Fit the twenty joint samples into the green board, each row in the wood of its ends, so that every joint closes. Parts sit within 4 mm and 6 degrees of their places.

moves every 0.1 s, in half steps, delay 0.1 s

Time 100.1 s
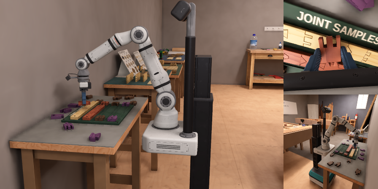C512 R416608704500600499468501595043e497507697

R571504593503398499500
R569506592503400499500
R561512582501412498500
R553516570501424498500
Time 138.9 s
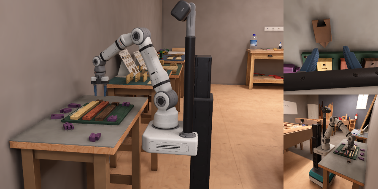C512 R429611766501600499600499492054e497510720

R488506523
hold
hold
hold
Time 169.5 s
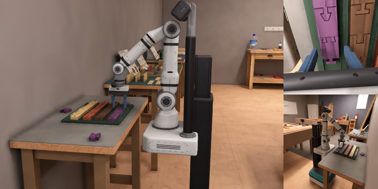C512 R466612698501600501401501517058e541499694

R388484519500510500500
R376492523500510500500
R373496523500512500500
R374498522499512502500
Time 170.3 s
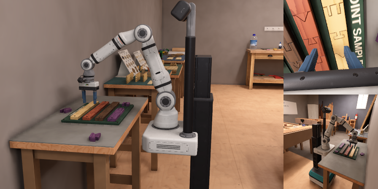C512 R419609706502600500405502530058e500506698

R376506523502512501500
R388510519500510500500
R407512516499508502500
R433512512
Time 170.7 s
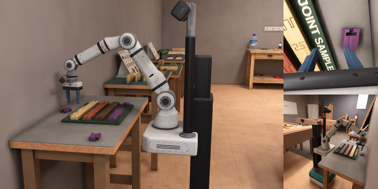C512 R394610710502600500407502538058e479517701

R455510507501504503500
R476506504
hold
hold
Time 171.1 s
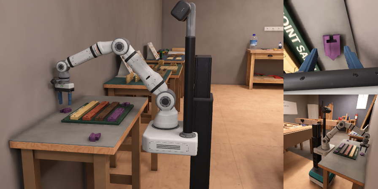C512 R383612712501600500409501541058e470523702

hold
R499522497
R499544497
R500552500
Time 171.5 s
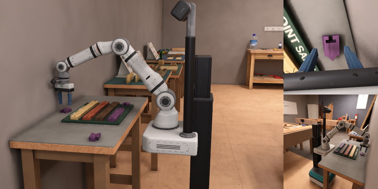C512 R383614712501600500409501541058e470523702

R500538500500500500476
R502522501
R500510500
R500502500
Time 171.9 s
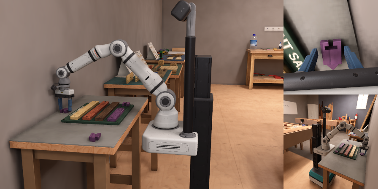C512 R383622712501600500409501541055e467526702

hold
hold
hold
hold
R500470500
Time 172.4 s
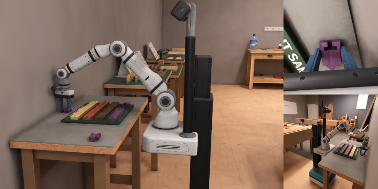C512 R383623712501600500409501541043e467526702

R504442500
R529434500500498500500
R555450500500496500500
R589464498500492500500
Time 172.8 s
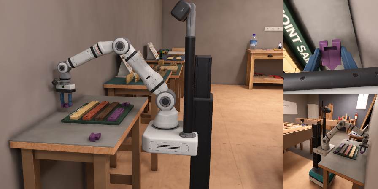C512 R387613712501600500408501540043e471522702

R615474498500490500500
R629484499500490500500
R630492501499488497500
R630498498499488497500
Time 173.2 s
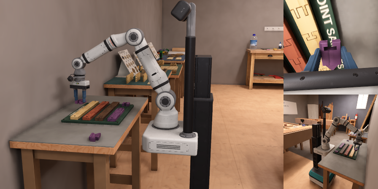C512 R410608712500600500406500534043e490510700

R630500498501488498500
R630500498501488498500
R630500498499488497500
R630504498498490499500
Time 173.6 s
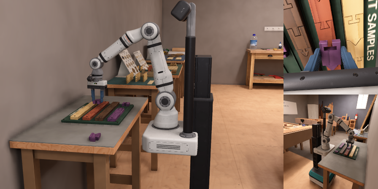C512 R437608711500600500403500525043e512502698

R627508498500490500500
R614512500501490498500
R595516499501490498500
R571516500
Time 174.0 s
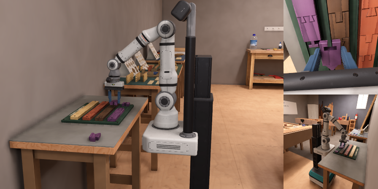C512 R461610711500600500402500518043e534499694

R548514500499496497500
R523510501
R507504500
hold
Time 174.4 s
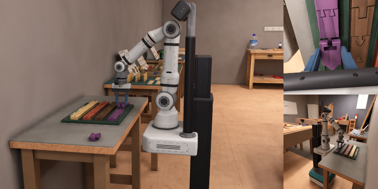C512 R470613711501600499401501516043e542499692

hold
hold
R498502499
R498504499
R500508500
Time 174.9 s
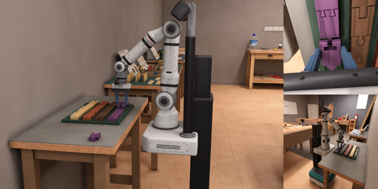C512 R470613711501600499401501516043e542499692

R500510500499500502500
R500510500
R500510500
R500510500
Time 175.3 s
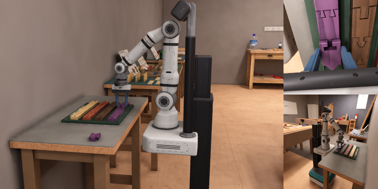C512 R470615711501600499401501516043e541499693

R500510500
R500510500
R500510500
R500510500
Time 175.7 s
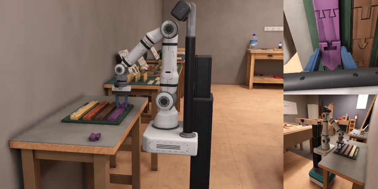C512 R470617711501600499401501516043e539499693

R500508500
R500506500
hold
hold
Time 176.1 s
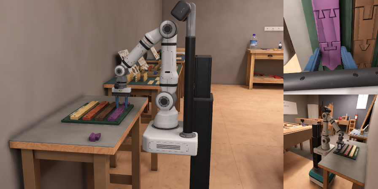C512 R470618711501600499401501516043e538499693

R500500500500500500511
hold
hold
hold
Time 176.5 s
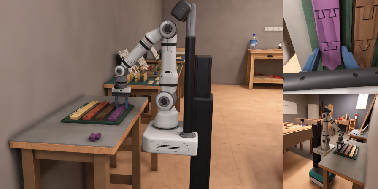C512 R470619711501600500401501516052e538499693

hold
hold
R500480500
R499460497
R497456475
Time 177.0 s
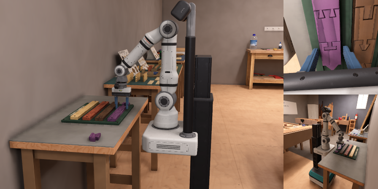C512 R470617711501600499401501516054e539499693

R490466446
R480478409500498500500
R476486382498496499500
R476492368498496499500
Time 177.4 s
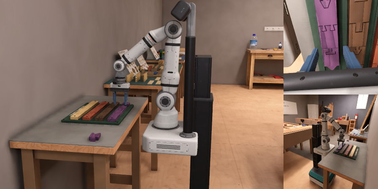C512 R468610701500600500401500515054e545499693

R474496367498496499500
R474498367
R474500367497496501500
R474500367
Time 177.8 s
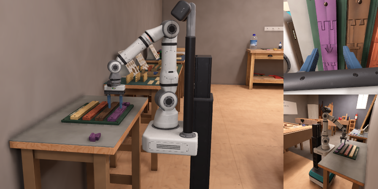C512 R462609674501600501401501513054e537499695

R474500367
R472502366498498499500
R473502364498496499500
R473502364
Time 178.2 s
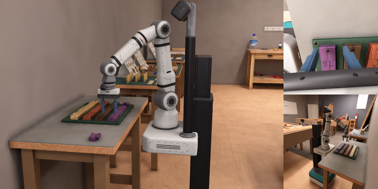C512 R457608647501600501401501511054e524500687

R474502367497496501500
R474504367
R473508368499496502500
R476512382
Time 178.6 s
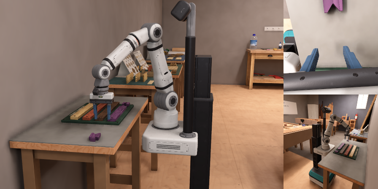C512 R452609620501600501400501508054e512504673

R481514400498498499500
R485512426498498499500
R489512450
R493508474
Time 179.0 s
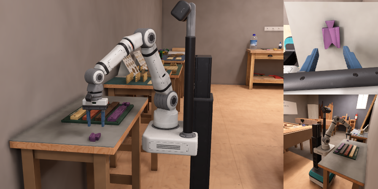C512 R448611599501600501400501506054e504511660

hold
hold
hold
R500524500
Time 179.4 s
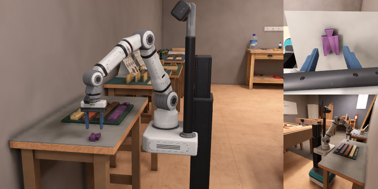C512 R447612596501600501400501506054e502512657

R500544500
R500552500
R500538500500500500480
R502524501
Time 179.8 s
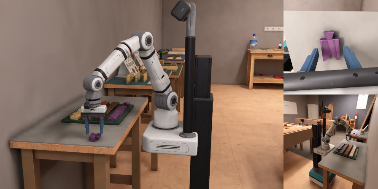C512 R447619596501600501400501506054e500514655

R500510500
R500502500
hold
hold
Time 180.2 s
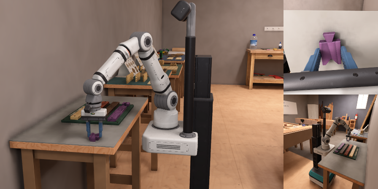C512 R447622596501600501400501506043e499514654

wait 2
R500472500
R501444506499502502500
R506434528499518502500
R511448557500540500500
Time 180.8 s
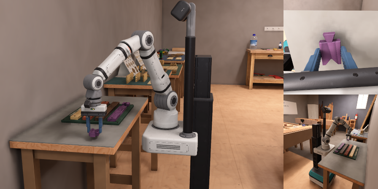C512 R447615596500600500400500508043e501513656

R517464592501566498500
R525474621501584498500
R528484634500592500500
R527492636500594500500
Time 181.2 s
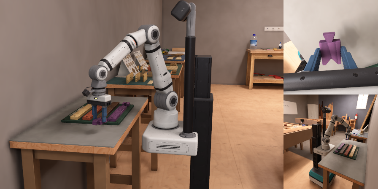C512 R451608617501600500416500554043e509506670

R527498636501596498500
R527500636501596498500
R527500636501596498500
R525500635503596499500
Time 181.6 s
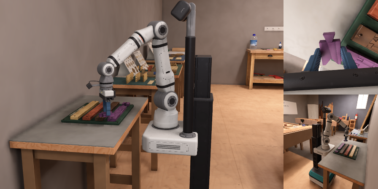C512 R456608644501600499469501595043e522500685

R525500635503596499500
R527500636503594499500
R527498636501594498500
R527500636503596499500
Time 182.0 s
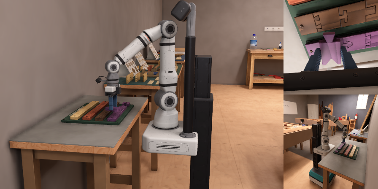C512 R462608672501600499536501593043e535499694

R526500638503596499500
R526502638503596499500
R526504638503596499500
R523508634503594499500
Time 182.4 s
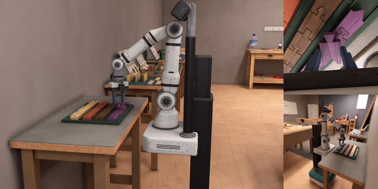C512 R467608699501600498587501550043e545499694

R523512619503584499500
R520516603503570499500
R514518578503552499500
R509516553503536499500
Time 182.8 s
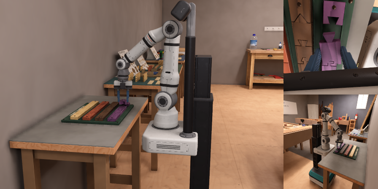C512 R472610722500600498600500496043e543499691

R503510528501518498500
hold
R499500502500500500500
hold
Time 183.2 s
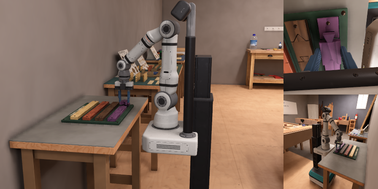C512 R472612727500600499599499484043e539499692

hold
R500502500
R501504498
R501506498
R498508499
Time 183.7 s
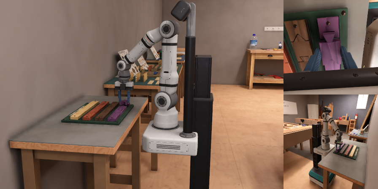C512 R473613727500600499599500484043e539499692

R497510501
R499510502
R500510500
R500510500
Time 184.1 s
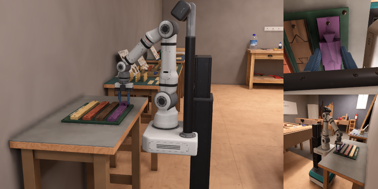C512 R472615727500600499599500484043e537499693

R500510500
R500510500
R500510500
R500510500
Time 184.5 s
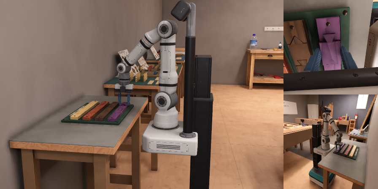C512 R472617727500600499599500484043e536499694

hold
R500502500
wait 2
R500500500500498500511
hold
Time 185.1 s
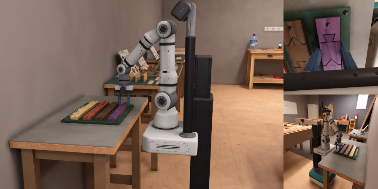C512 R472618727500600499599500484043e535499694

R500500500500500500500
hold
hold
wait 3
R500442500
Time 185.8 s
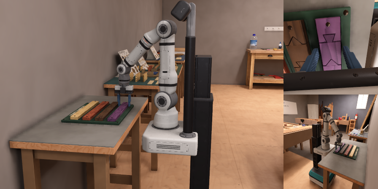C512 R472618727500600499599500484054e535499694

R501386506
R508372524
R513400551
R517430585
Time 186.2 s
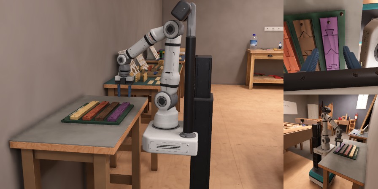C512 R473601729500600499599500485054e545500689

R526452607
R529474621
R528488623
R527496610
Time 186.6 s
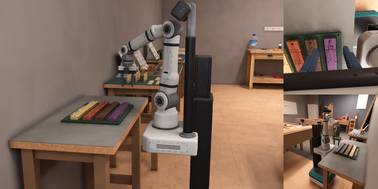C512 R477590749499600498599500484054e541499689

R523498593
R518500568
R512500548
R505500525
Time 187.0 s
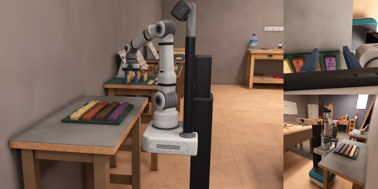C512 R482589768500600498599500484054e533499697

R502500508
hold
hold
hold
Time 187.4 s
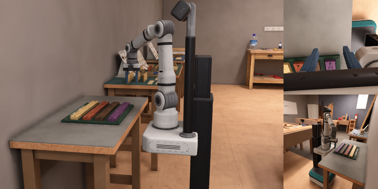C512 R482589771500600499599500484054e532499699

hold
hold
hold
hold
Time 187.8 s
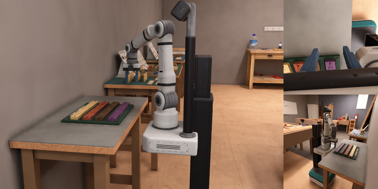C512 R482589771500600499599500484054e532499699

hold
hold
hold
hold
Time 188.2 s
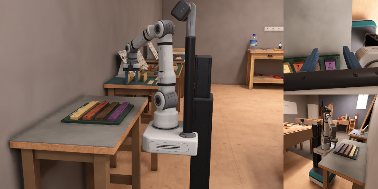C512 R482589771500600499599500484054e532499699

done
